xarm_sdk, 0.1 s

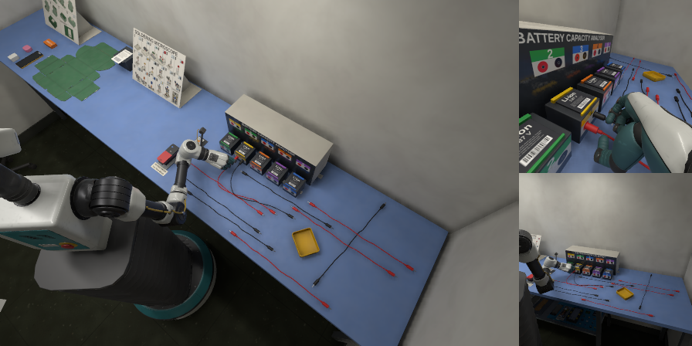R 394 -477 50, 31 -44 -84, -53 -81 23, 10, tips 17 29 107, 18 66 108, 6 43 74, -10 40 66, -21 39 59. Base. Camera -332 -622 1207, 49 0 -87, -4 -100 -3
arm.set_servo_cartesian([394.0, -476.7, 49.9, 164.7, -29.3, -25.6])
arm.set_gripper_position(89)
arm.move_thumb(17.0, 29.2, 106.6)
arm.move_index(17.6, 65.5, 107.6)
arm.move_middle(6.3, 43.1, 73.8)
arm.move_ring(-9.8, 40.3, 65.6)
arm.move_little(-21.3, 39.0, 59.2)
base.move(0.0, 0.0, 0.0)

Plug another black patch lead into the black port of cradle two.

arm.set_servo_cartesian([379.3, -462.5, 56.8, 165.8, -31.1, -12.4])
arm.set_gripper_position(94)
arm.move_thumb(16.9, 28.8, 106.2)
arm.move_index(17.1, 66.2, 107.4)
arm.move_middle(6.3, 43.2, 74.3)
arm.move_ring(-9.8, 40.4, 65.6)
arm.move_little(-21.0, 39.1, 59.0)
base.move(0.1, -0.1, 0.0)
